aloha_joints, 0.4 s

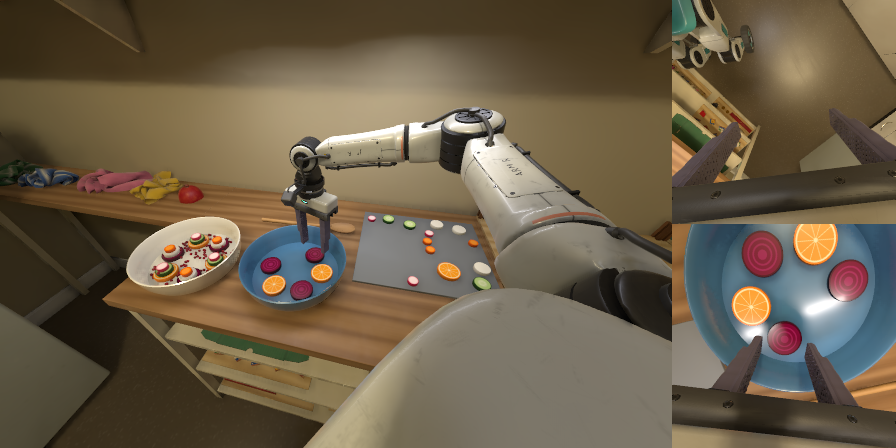R joints 103 51 -113 84 -81 78 -72, 519 -336 911, 0 0 -100, 97 23 0, 62. L joints 14 136 3 93 137 -103 5, 305 447 1235, 0 0 -100, 0 100 0, 128. Torso joints 363. Base. Head -43 38. Camera 133 -59 1345, 58 -54 -61, -68 -73 0
[0.243, 2.372, 0.050, 1.628, 2.392, -1.805, 0.079, 1.00, 1.797, 0.889, -1.970, 1.475, -1.407, 1.365, -1.262, 0.48, 0.363, 0.000, 0.000, 0.000, -0.752, 0.660]

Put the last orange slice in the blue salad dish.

[0.243, 2.373, 0.051, 1.625, 2.393, -1.808, 0.078, 1.00, 1.925, 1.100, -1.995, 1.672, -1.421, 1.450, -1.145, 0.51, 0.362, 0.000, 0.000, 0.000, -0.750, 0.660]
